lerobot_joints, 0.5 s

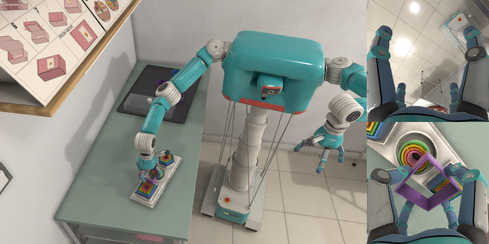R joints 52 40 -33 49 56 -89 14, 573 -414 944, 0 0 -100, 99 -11 0, 69, tips 0 -42 123, 41 0 123, 0 41 123, -41 0 123. L joints 87 54 -60 94 -81 104 -31, 475 213 1222, 0 0 -100, 0 -100 0, 126, tips 0 73 123, 73 0 123, 0 -73 123, -73 0 123. Torso joints 580. Base. Camera 1174 -53 1929, -68 -23 -69, -33 94 1
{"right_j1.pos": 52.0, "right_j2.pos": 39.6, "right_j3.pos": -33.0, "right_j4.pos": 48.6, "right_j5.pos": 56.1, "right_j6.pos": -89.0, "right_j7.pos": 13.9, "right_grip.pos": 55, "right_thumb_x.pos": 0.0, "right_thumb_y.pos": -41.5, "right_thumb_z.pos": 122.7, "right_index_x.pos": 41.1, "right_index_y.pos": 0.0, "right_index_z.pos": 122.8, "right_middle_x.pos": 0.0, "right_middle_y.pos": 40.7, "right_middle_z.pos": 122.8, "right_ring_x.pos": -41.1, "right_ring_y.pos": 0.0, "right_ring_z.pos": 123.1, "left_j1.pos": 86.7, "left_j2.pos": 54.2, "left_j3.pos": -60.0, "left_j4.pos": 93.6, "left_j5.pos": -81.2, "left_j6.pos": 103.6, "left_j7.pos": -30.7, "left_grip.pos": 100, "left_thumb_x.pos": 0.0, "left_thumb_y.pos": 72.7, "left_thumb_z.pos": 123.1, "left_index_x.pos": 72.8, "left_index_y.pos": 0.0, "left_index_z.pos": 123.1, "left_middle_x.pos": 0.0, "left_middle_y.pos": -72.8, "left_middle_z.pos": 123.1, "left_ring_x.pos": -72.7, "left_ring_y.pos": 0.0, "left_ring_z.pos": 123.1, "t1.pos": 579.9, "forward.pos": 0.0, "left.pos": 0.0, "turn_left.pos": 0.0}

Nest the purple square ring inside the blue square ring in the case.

{"right_j1.pos": 51.6, "right_j2.pos": 39.9, "right_j3.pos": -32.9, "right_j4.pos": 49.5, "right_j5.pos": 56.1, "right_j6.pos": -89.2, "right_j7.pos": 14.3, "right_grip.pos": 43, "right_thumb_x.pos": 0.0, "right_thumb_y.pos": -30.3, "right_thumb_z.pos": 120.5, "right_index_x.pos": 23.2, "right_index_y.pos": 0.0, "right_index_z.pos": 119.0, "right_middle_x.pos": 0.0, "right_middle_y.pos": 22.8, "right_middle_z.pos": 119.0, "right_ring_x.pos": -23.1, "right_ring_y.pos": 0.0, "right_ring_z.pos": 119.3, "left_j1.pos": 86.7, "left_j2.pos": 54.5, "left_j3.pos": -59.8, "left_j4.pos": 94.3, "left_j5.pos": -81.1, "left_j6.pos": 103.6, "left_j7.pos": -30.3, "left_grip.pos": 100, "left_thumb_x.pos": 0.0, "left_thumb_y.pos": 72.7, "left_thumb_z.pos": 123.1, "left_index_x.pos": 72.8, "left_index_y.pos": 0.0, "left_index_z.pos": 123.1, "left_middle_x.pos": 0.0, "left_middle_y.pos": -72.8, "left_middle_z.pos": 123.1, "left_ring_x.pos": -72.8, "left_ring_y.pos": 0.0, "left_ring_z.pos": 123.1, "t1.pos": 579.9, "forward.pos": 58.6, "left.pos": -0.4, "turn_left.pos": 0.6}
